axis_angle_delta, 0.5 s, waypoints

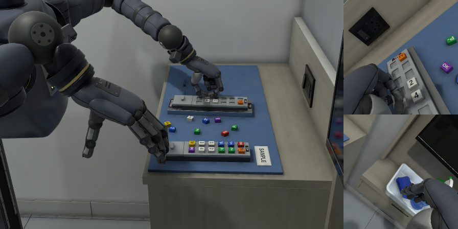R 317 -348 260, 0 0 -100, 100 0 0, 96, tips 15 -12 123, 21 106 124, 4 106 125, -13 107 122, -28 104 102. L 502 292 40, 5 0 -100, -100 8 -5, 0, tips 17 -41 104, 20 -52 105, 7 -44 74, -10 -40 66, -21 -39 60. Base. Camera 403 -959 643, -1 89 -47, 100 0 -3

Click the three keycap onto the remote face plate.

right position: 0.1 0.1 0.1; rotation: -0.66 0.74 0.17 0.1
left position: -0.1 0.1 0.2; rotation: 0.22 0.84 -0.49 0.7; gripper: 0.0; thumb: 0.2 -0.3 -0.1; index: 0.1 0.4 -0.1; middle: 0.0 0.0 -0.5; ring: 0.0 0.0 -0.5; little: 0.1 -0.1 -0.4
base: 0.0 0.0 0.0
